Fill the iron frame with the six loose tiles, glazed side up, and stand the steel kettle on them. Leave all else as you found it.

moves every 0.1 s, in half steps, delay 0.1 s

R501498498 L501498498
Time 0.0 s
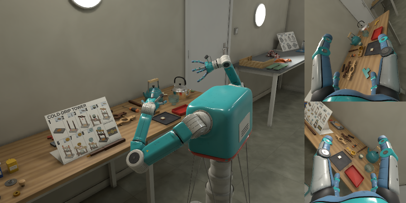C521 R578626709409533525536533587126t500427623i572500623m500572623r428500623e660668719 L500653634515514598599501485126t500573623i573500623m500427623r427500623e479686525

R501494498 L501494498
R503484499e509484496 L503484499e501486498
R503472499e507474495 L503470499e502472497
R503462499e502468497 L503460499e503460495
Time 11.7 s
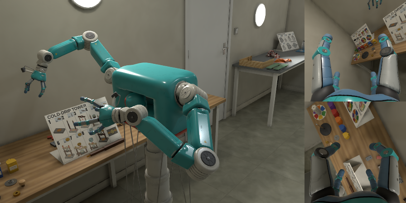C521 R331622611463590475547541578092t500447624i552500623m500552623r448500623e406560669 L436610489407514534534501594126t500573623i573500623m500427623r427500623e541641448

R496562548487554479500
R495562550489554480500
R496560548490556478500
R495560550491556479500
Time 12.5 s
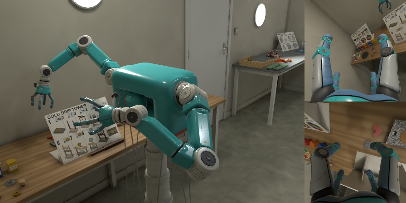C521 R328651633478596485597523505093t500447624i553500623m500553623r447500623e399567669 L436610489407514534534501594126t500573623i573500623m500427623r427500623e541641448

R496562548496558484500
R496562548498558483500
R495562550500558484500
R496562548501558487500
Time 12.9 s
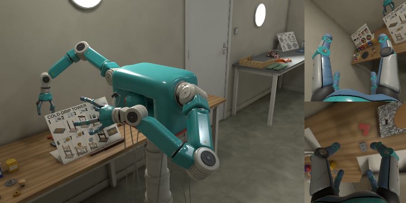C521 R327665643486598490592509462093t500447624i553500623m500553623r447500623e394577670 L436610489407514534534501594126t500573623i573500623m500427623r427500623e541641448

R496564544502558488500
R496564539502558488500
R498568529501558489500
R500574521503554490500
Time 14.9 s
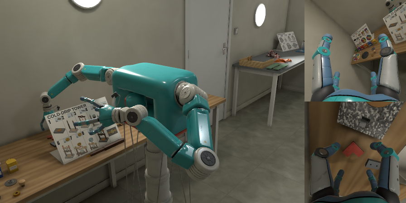C521 R325699656500600500532500405093t500447624i553500623m500553623r447500623e386608669 L436610489407514534534501594126t500573623i573500623m500427623r427500623e541641448

Rt500522500
Ri484500500
Ri489500500m500501500r499500500
hold
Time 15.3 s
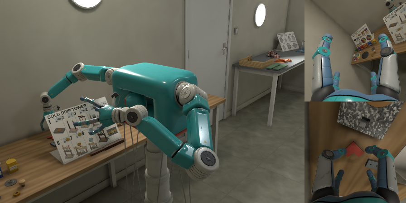C521 R325699656500600500532500405074t500467624i538500624m500554623r446500623e386608669 L436610489407514534534501594126t500573623i573500623m500427623r427500623e541641448

hold
hold
hold
hold
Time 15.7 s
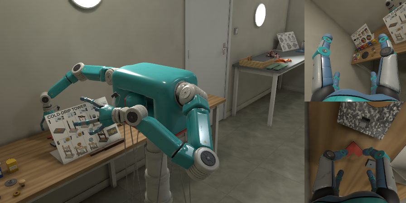C521 R325699656500600500532500405072t500469624i532500624m500554623r446500623e386608669 L436610489407514534534501594126t500573623i573500623m500427623r427500623e541641448

R498526503
R496554507500502500500
R495560504
R495548504
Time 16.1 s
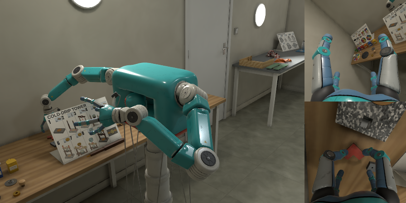C521 R325705657500600500531500405072t500469624i532500624m500554623r446500623e385614667 L436610489407514534534501594126t500573623i573500623m500427623r427500623e541641448

R499536502
R502526501
R502518501
R499510502
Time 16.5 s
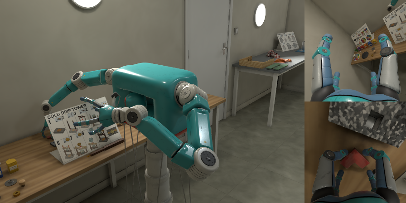C521 R324714657500600500531499405072t500469624i531500624m500554623r446500623e385622664 L436610489407514534534501594126t500573623i573500623m500427623r427500623e541641448

hold
hold
R502498501
hold
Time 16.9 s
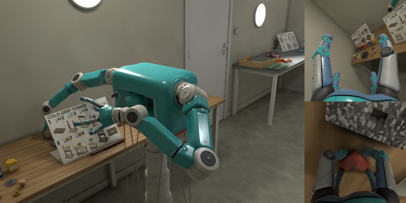C521 R324716658500600500531500405072t500469624i531500624m500554623r446500623e385623663 L435610489407514534534501594126t500573623i573500623m500427623r427500623e541641448

hold
R500498500
R500502500
R502504501
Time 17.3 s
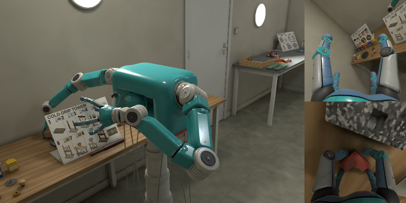C521 R324716658500600500531500405072t500469624i531500624m500554623r446500623e385623663 L435610489407514534534501594126t500573623i573500623m500427623r427500623e541641448

R502504501
R502498501
Rr499500500
hold
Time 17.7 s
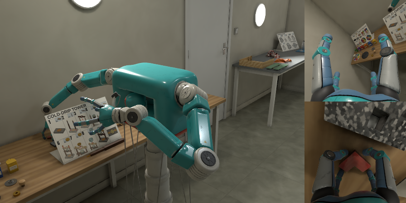C521 R324717658500600499531500405072t500469624i531500624m500554623r446500623e385624663 L436610489407514534534501594126t500573623i573500623m500427623r427500623e541641448

hold
hold
hold
R500496500r499500499
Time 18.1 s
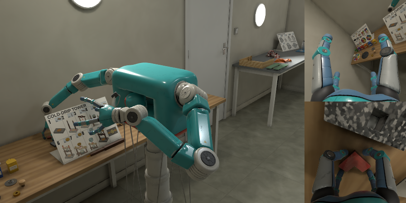C521 R324717658500600500531500405073t500469624i531500624m500554623r445500623e385624663 L436610489407514534534501594126t500573623i573500623m500427623r427500623e541641448

R502494501
hold
Rr500500501
R500498500r501500501
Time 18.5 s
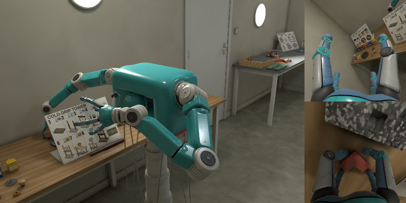C521 R324716658500600500531500405073t500469624i531500624m500554623r445500623e385623664 L435610489407514534534501594126t500573623i573500623m500427623r427500623e541641448

hold
Rt500505500i495500500m500496500r505500500
Rt500506500i494500500
Rt500506500i494500500m500496500r504500500
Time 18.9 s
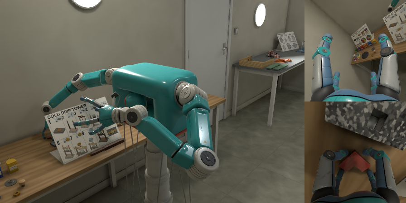C521 R324716658500600500531500405071t500470624i531500624m500554623r446500623e385623663 L435610489407514534534501594126t500573623i573500623m500427623r427500623e541641448

Rt500506500i494500500m500495500r505500500
Rt500506500i494500500r505500500
Rt500506500i494500500m500495500r505500500
Rt500506499i493500499m500495500r505500500
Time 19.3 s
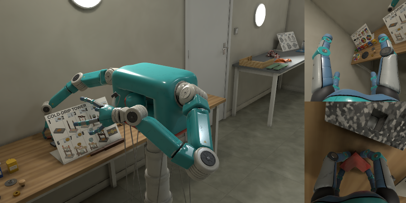C521 R324716658500600500531500405058t500477624i524500624m500548623r452500623e385623663 L435610489407514534534501594126t500573623i573500623m500427623r427500623e541641448

Rt500501499i499500499m500500499r505500500
Rt500507496i490500495m500491499r509500499
Rt500513494i481500491m500481498r518500498
Rt500518491i474500486m500473495r526500494
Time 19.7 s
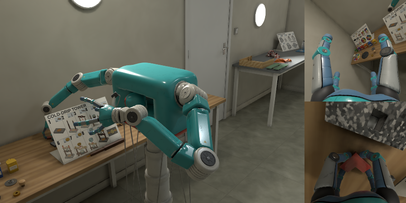C521 R324716658500600500531500405056t500479623i522500624m500548623r454500623e385623663 L435610489407514534534501594126t500573623i573500623m500427623r427500623e541641448

Rt500517492i475500487
Ri476500488r525500495
hold
hold
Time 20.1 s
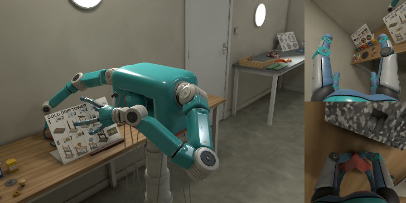C521 R324716658500600500531500405053t500480623i521500623m500546623r455500623e385623663 L435610489407514534534501594126t500573623i573500623m500427623r427500623e541641448

hold
hold
R500496500
hold
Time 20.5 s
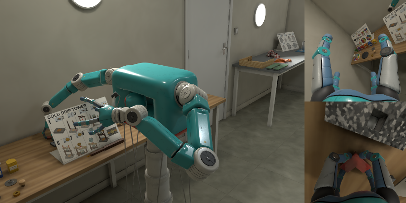C521 R324716658500600500531500405053t500480623i521500623m500546623r455500623e385623663 L435610489407514534534501594126t500573623i573500623m500427623r427500623e541641448

hold
hold
R499454495502492508500
R499412490503484515500
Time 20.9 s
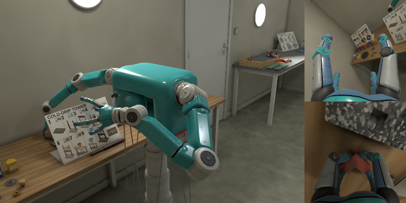C521 R324716658500600500531500405053t500480623i521500623m500546623r455500623e385623663 L435610489407514534534501594126t500573623i573500623m500427623r427500623e541641448

R500396488506476522500
R500404484508468526500
R498406480512464528500
R500408477515462530500
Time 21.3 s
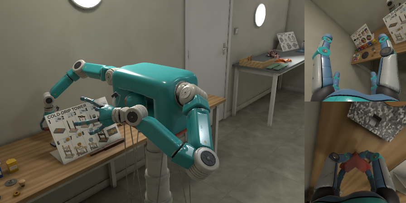C521 R323696655484599503547511412053t500480623i521500623m500546623r455500623e388601671 L436609489407514534534501594126t500573623i573500623m500427623r427500623e541641448

R501406478519460532500
R501408478521460533500
R500410477523462532500
R498410476524464530500
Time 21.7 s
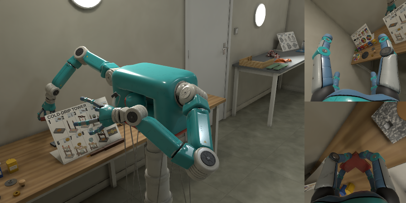C521 R323676650459591508565535432053t500480623i521500623m500546623r455500623e393580671 L435610489407514534534501594126t500573623i573500623m500427623r427500623e541641448

R497416477524470527500
R499430481522476522500
R500450488516482516500
R499470495510490510500
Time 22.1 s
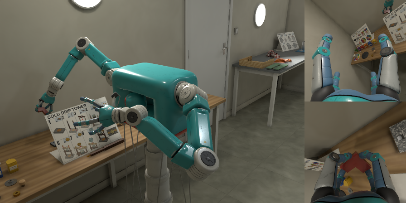C521 R323659645439578512568559457053t500480623i521500623m500546623r455500623e399567668 L436610489407514534534501594126t500573623i573500623m500427623r427500623e541641448

R499484497506496506500
R500492500502498501500
hold
hold
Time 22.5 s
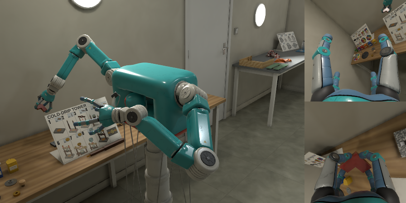C521 R322655644435575512567564463053t500480623i521500623m500546623r455500623e400564667 L435610489407514534534501594126t500573623i573500623m500427623r427500623e541641448

hold
hold
B499500500
B494500500
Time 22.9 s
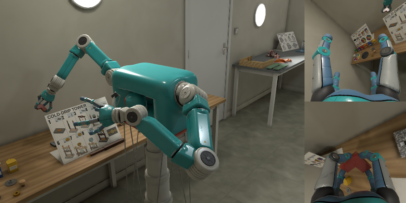C521 R322655644435575512567564463053t500480623i521500623m500546623r455500623e400564667 L435610489407514534534501594126t500573623i573500623m500427623r427500623e541641448

R502498501 B488500500
B482500500
B475500501
B469500501
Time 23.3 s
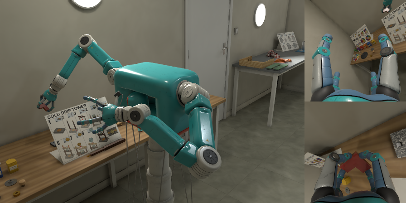C521 R326655647435575512567564463053t500480623i521500623m500546623r455500623e404565671 L439610492407514534534501594126t500573623i573500623m500427623r427500623e544641451

B464500501
Rt500515493i477501488r525501494 B458500501
B452500501
B447500501
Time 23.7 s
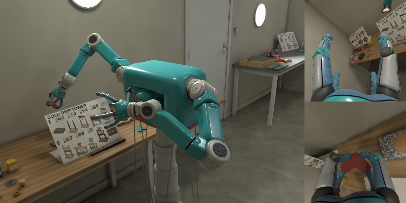C521 R337655658435575512567564463053t500480623i521500623m500546623r455500623e415565682 L450610503407514534534501594126t500573623i573500623m500427623r427500623e556641462

B444500502
B440500502
B436500502
B433500502
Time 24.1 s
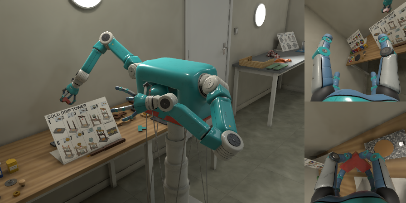C521 R355655675435575512567564463053t500480623i521500623m500546623r455500623e433565699 L468610520407514534534501594126t500573623i573500623m500427623r427500623e574641480

B431500502
B430499502
B428499502
B428500500
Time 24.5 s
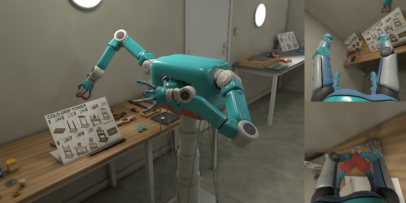C521 R376655695435575512568564464053t500480623i521500623m500546623r455500623e454565720 L491610541407514533534501594126t500573623i573500623m500427623r427500623e596641501

Ri477501489m501474495r525501495 B428500499
Ri477501489m501474495r525501495 B429500499
Ri477501489m501474495r525501495 B430500500
Ri477501488m501475495r524501494 B433500500
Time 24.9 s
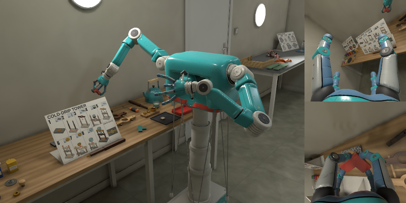C521 R400655718435575512568564464053t500480623i521500623m500546623r455500623e477565742 L514609564407514533533501594126t500573623i573500623m500427623r427500623e620641523

Ri477501488m501475495r525501495 B435500500
Ri477501488m501474495r525501495 B438500500
Ri477501488m501474495r524501495 B442500500
Ri477501489m501474495r524501495 B445500501
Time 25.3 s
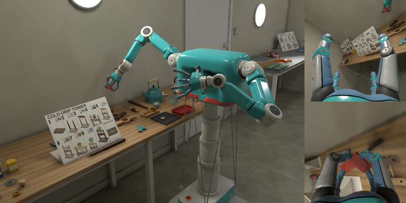C521 R420655738435575512568564464053t500480623i521500623m500546623r455500623e498565762 L535609584407514533533501594126t500573623i573500623m500427623r427500623e640641543

Ri477501489m501475495r524501495 B450500501
Ri477501489m501475495r525501495 B456500501
Ri477501488m501475495r525501494 B461500501
Ri477501488m501474495r524501494 B466500501
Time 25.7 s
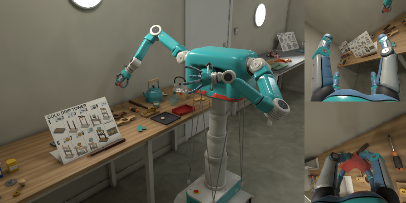C521 R436655753435575511568564464053t500480623i521500623m500546623r455500623e514565777 L551609600407514533533501594126t500573623i573500623m500427623r427500623e656641559

Ri477501488m501474495r524501494 B472500501
Ri477501489m501474495r524501495 B478500501
Ri477501488m501475495r524501495 B485500501
Ri477501488m501475495r524501495 B492500501
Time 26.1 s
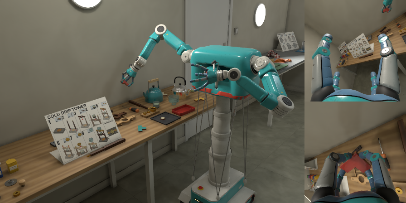C521 R445655762435575511568564464053t500480623i521500623m500546623r455500623e523565786 L560609608407514533533501594126t500573623i573500623m500427623r427500623e665641568

Ri477501488m501475495r524501495
Ri477501489m501474495r524501495
Ri477501488m501474495r524501495
Rt500515494i477501488m501475495r524501495
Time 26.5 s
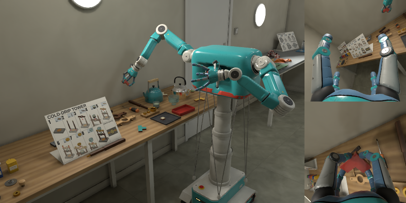C521 R447655763435575511568564464053t500480623i521500623m500546623r455500623e524565788 L561610609407514533533501594126t500573623i573500623m500427623r427500623e667641569

Ri477501488m501475495r524501495
Ri477501488m501475495r524502495
Rt500515493i477501488m501475495r524502495
Ri477501488m501475495r524502495
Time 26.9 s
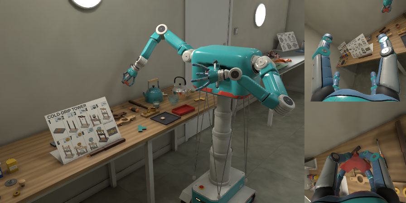C521 R447655763435575511568564464053t500480623i521500623m500546623r455500623e524565787 L561610609407514533533501594126t500573623i573500623m500427623r427500623e667641569

Ri477501488m501475495r524502495
Ri477501488m501475495r524502495
R513506489503494495500i477501488m501475495r524502495
R541530461514480480500i477501488m501475495r524502495
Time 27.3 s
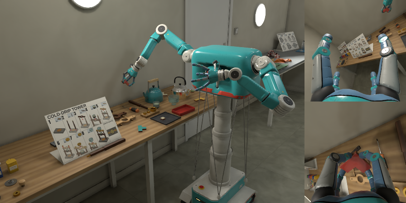C521 R447655763435575511568564464053t500480623i521500623m500546623r455500623e524565787 L561610609407514533533501594126t500573623i573500623m500427623r427500623e667641569

R565550436521466468500i477502488m501475495r524502495
R573558429522460466500i477502488m501475495r524502495
R574558427519458467500i477502488m501475495r524502495
R574558427517458466500i477502488m502475495r524502495
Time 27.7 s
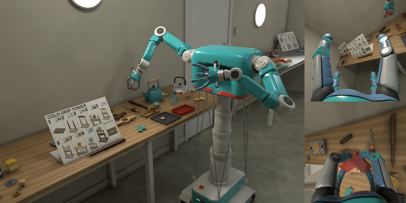C521 R459665751448585509584553489053t500480623i521500623m500546623r455500623e520570788 L561610609407514533533501594126t500573623i573500623m500427623r427500623e667641569

R574558427515456465500i477502488m502475495r524502495
R574556427512454468500i477502488m502475495r524502495
R575558425509454468500i477502488m502475495r524502495
R574558427507454467500i477502488m502475495r524502495
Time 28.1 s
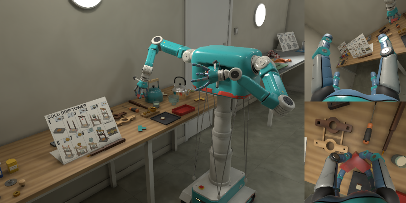C521 R476678735468595505592530525053t500480623i521500623m500546623r455500623e514590791 L561610609407514533533501594126t500573623i573500623m500427623r427500623e667641569

R573560429504454468500i477502488m502475495r524502495
R567562435501456470500i477502488m502475495r524502495
R558566443498462476500i477502489m502475495r524502495
R545564457498470483500i477502489m502475495r524502495
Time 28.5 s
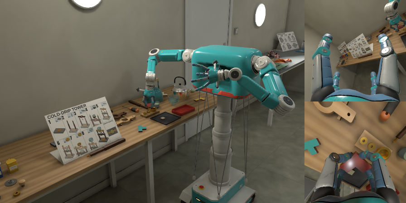C521 R492692720490599502582507556053t500480623i521500623m500546623r455500623e508614786 L561610609407514533533501594126t500573623i573500623m500427623r427500623e667641569

R533556470498480487500i477502488m502475495r524502495
R518540485500488493500i477502488m502475495r524502495
R508522493499494497500i477502488m502475495r524502495
Ri477502488m502475495r524502495
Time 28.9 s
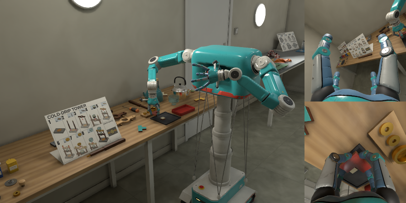C521 R499704713500600500572500569053t500480623i521500624m500546623r455500623e508626780 L561610609407514533533501594126t500573623i573500623m500427623r427500623e667641569

R502500501i477502488m502475495r524502495
Ri477502488m502475495r524502495
Ri477502488m502475495r524502495
R502500504i477502488m502475495r524502495
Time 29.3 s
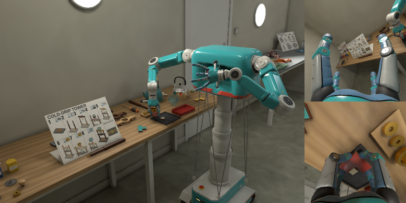C521 R500706712500600500571500570053t500480623i521500624m500546623r455500623e508627780 L561610609407514533533501594126t500573623i573500623m500427623r427500623e667641569

R505508512500502500500i477502488m502475495r524502495
R509514517i477502488m502475495r524502495
R510514515500502500500i477502488m502475495r524502495
R507512511i477502488m502475495r524502495
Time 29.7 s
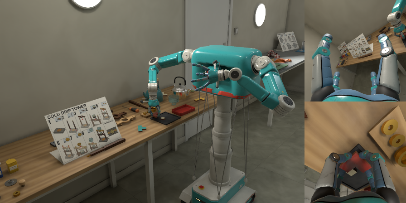C521 R501708714500600500572500569053t500480623i521500624m500546623r455500623e509628781 L561610609407514533533501594126t500573623i573500623m500427623r427500623e667641569

R505508507500502500500i477502488m502475495r524502495
Ri477502488m502475495r524502495
R502500501i477502488m502475495r524502495
Ri477502488m502475495r524502495
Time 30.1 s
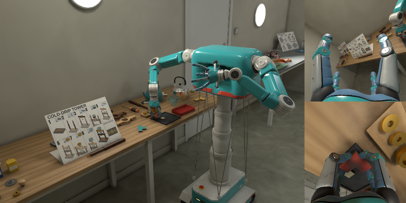C521 R502710716500600500573500568053t500480623i521500624m500546623r455500623e510628782 L561610609407514533533501594126t500573623i573500623m500427623r427500623e667641569

Ri477502488m502475495r524502495
R499496502i477502488m502475495r524502495
Ri477502488m502475495r524502495
R500498500500498500500i477502488m502475495r524502495
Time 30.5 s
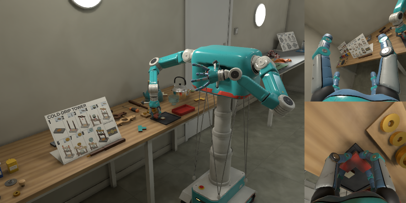C521 R502710716500600500573500568053t500480623i521500624m500546623r455500623e510629782 L561610609407514533533501594126t500573623i573500623m500427623r427500623e667641569

R500500500i477502488m502475495r524502495
R500504500501498503500i477502488m502475495r524502495
R502506501i477502488m502475495r524502495
R502506501500500500500i477502488m502475495r524502495
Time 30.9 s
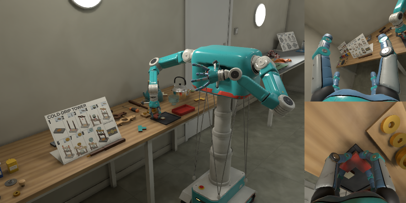C521 R501711716500600500572500569053t500480623i521500624m500546623r455500623e510629782 L561610609407514533533501594126t500573623i573500623m500427623r427500623e667641569

R502504501i477502488m502475495r524502495
R503504499i477502488m502475495r524502495
R502504501i477502488m503475495r524502495
Ri477502488m503475495r524502495
